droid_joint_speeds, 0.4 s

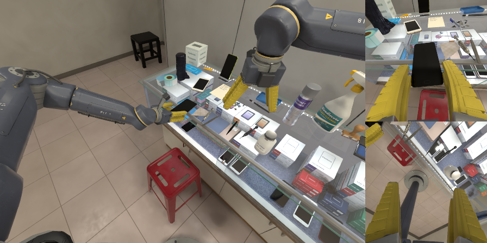R joints 102 36 -89 114 -116 114 -142, 508 -145 1142, 0 0 -100, 4 -100 0, 110. L joints 85 39 -122 106 -2 -39 -63, 688 120 923, 73 -49 -47, -55 -83 0, 74. Camera 99 11 1485, 68 9 -73, 14 -99 0

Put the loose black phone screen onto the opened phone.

[-0.13, -0.26, -0.01, -0.39, -0.03, -0.17, -0.04, 0.49, -0.03, 0.01, 0.03, 0.00, -0.05, -0.01, 0.01, 0.23]
